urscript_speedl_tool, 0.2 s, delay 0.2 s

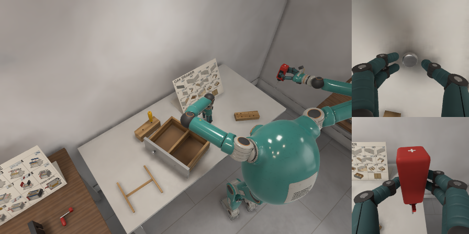R 722 1069 1174, -59 30 75, 78 -3 63, 35, tips 0 -23 143, 12 29 147, -12 29 147. L 203 1364 995, 0 100 0, -38 0 93, 40, tips 0 29 145, 12 -28 146, -12 -28 146. Base. Camera 1403, -1 80 60, 100 2 0

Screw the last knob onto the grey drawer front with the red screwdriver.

speedl(in_tool([0.000, 0.000, 0.000, 0.00, 0.00, 0.00]), a=5) # right
rq_move(215) # right
set_thumb([0.000, 0.000, 0.000]) # right
set_index([0.000, 0.000, 0.000]) # right
set_middle([0.000, 0.000, 0.000]) # right
speedl(in_tool([0.002, 0.000, 0.012, 0.00, 0.00, 0.00]), a=5) # left
rq_move(173) # left
set_thumb([0.000, 0.000, 0.000]) # left
set_index([0.000, 0.000, 0.000]) # left
set_middle([0.000, 0.000, 0.000]) # left
set_base([0.000, 0.000, 0.00])
